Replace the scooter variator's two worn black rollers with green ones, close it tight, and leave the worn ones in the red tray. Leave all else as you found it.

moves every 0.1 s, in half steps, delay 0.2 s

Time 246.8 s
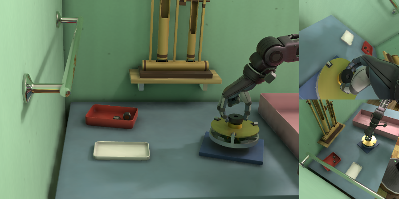C521 R562617530513599494409514538036t512515604i520563605m505563605r492535547l482535542e644559529

R501500502500614500500
R502500499499610498500e422460519
R501500497499610498500e401420512
R501500497499614498500e385392498
R503498498502620499500e386400486
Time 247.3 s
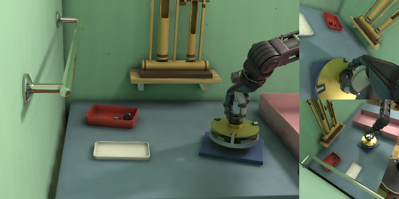C521 R562617530502599485481515597035t512515604i520563605m505563605r492535547l482535542e627549534

R503498498502622499500e396428479
R503498498500610500500e420454480
R502498496500592500500e444472484
R502498496500570500500e460478486
R501498497500550500500
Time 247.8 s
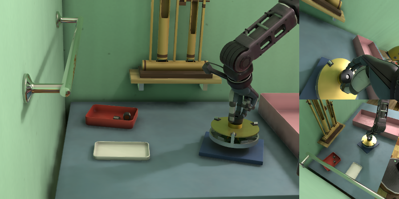C521 R563617530490599490570514570036t512515604i520563605m505563605r492535547l482535542e604532529

R501498497500528500500
hold
R501498497500502500500
hold
hold
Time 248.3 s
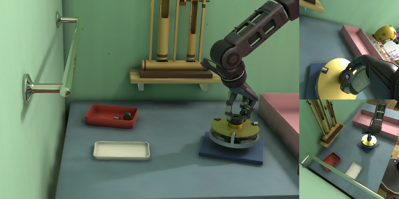C521 R563617530488599493585514551035t512515604i520563605m505563605r492535547l482535542e601531528

R501498497500498500500t501512498i499493499m500494498r500501500
R501498497500496500500t500503500i500498500m500498500r500501500
R501498497500492500500t500498500i500502500m500502500r500499500
R501498497500484500500t500497500i500504500m500504500r500499500
R499500498498448501500t500497500i500504500m500504500
R497500499498408501500
R499500498500386500500r500500502l500499502e563512512
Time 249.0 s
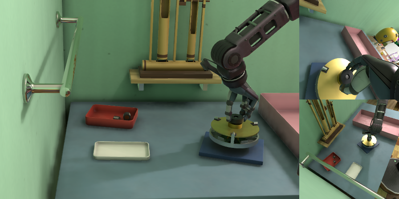C521 R563617530489599492579514559041t512512604i520566605m505566605r492535547l482535542e602531529

R499498498501384502500r500499505l500498504
R496498498501384502500l500499503e594536513
R495500496500382500500l501499505e607556512
R495500496500382500500m501500500r500500502e617584508
R498500497500382500500e616594499
